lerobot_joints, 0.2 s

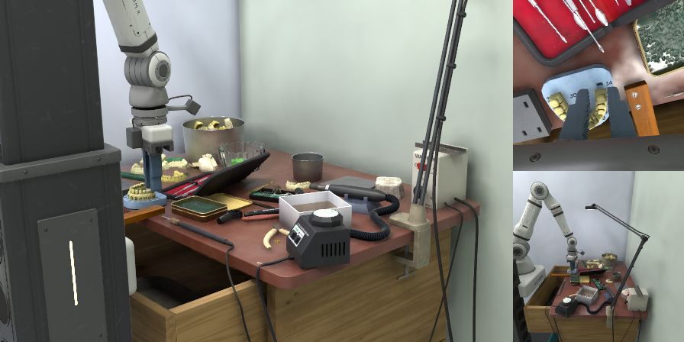R joints 69 20 137 1 24 -154, 187 -328 46, 0 1 -100, -99 11 0, 18. Torso joints 421. Base. Camera -1098 339 469, 78 -56 -27, -58 -81 -2
{"j1.pos": 69.0, "j2.pos": 19.9, "j3.pos": 136.6, "j4.pos": 1.1, "j5.pos": 23.8, "j6.pos": -153.8, "grip.pos": 16, "t1.pos": 420.7, "forward.pos": 0.0, "left.pos": 0.0, "turn_left.pos": 0.0}

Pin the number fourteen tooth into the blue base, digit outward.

{"j1.pos": 65.5, "j2.pos": 18.1, "j3.pos": 134.8, "j4.pos": 1.2, "j5.pos": 27.4, "j6.pos": -139.8, "grip.pos": 19, "t1.pos": 420.6, "forward.pos": 0.1, "left.pos": 0.0, "turn_left.pos": 0.0}
